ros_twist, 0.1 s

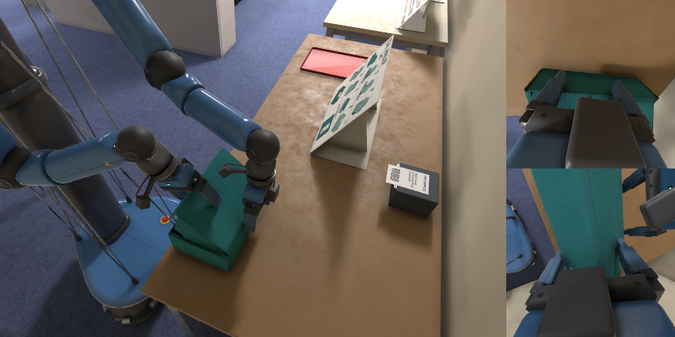R 500 -35 930, 41 21 -89, 91 1 42, 94. L 634 19 873, 1 -12 -99, 1 -99 12, 90. Base. Camera 805 -376 1547, -28 60 -75, 91 42 0

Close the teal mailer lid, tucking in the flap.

right_twist: {linear: {x: 0.019, y: -0.007, z: -0.006}, angular: {x: 0.02, y: 0.53, z: -0.01}}
right_gripper: {position: 0.094}
left_twist: {linear: {x: 0.000, y: 0.000, z: 0.000}, angular: {x: 0.00, y: 0.00, z: 0.00}}
left_gripper: {position: 0.090}
cmd_vel: {linear: {x: 0.000, y: 0.000}, angular: {z: 0.00}}
